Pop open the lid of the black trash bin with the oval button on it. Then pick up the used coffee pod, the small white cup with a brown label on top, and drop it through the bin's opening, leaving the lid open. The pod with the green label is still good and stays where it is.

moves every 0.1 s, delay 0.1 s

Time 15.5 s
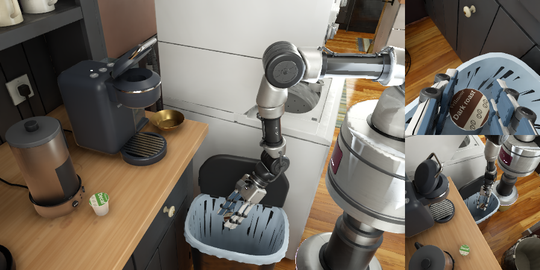C536 R523718422444579476461500592047e553585437

R500494499500500500540
R499487497500500500533
R498473494
R498462492
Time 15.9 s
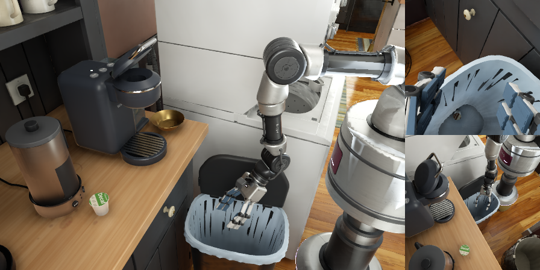C536 R523713421444579476461500592078e553582437

R498455491
R498455490
R497455490
R498457490
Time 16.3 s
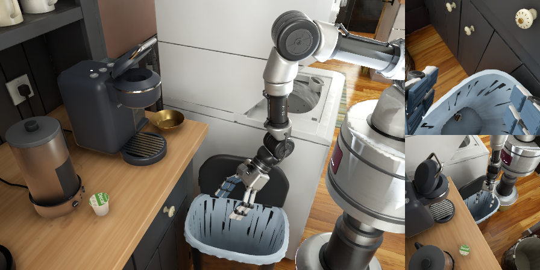C536 R522695417444579476461500592090e556564433

R498467493
R499479496
R499492498
hold
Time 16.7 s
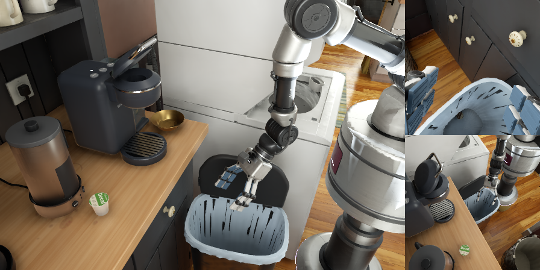C536 R522683414444579476461500592090e561550430

hold
R500500500
hold
hold
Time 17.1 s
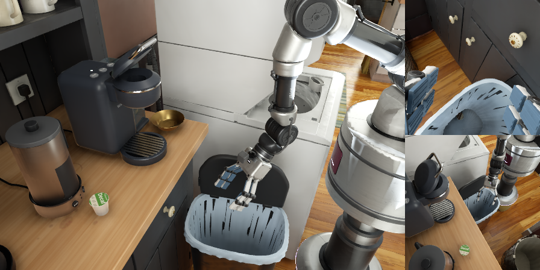C536 R522683414444579476461500592090e561550430

hold
hold
hold
hold
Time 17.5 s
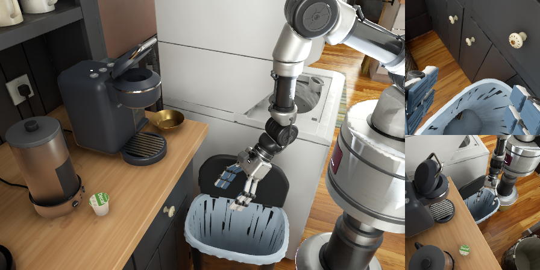C536 R522683414444579476461500592090e561550430

done
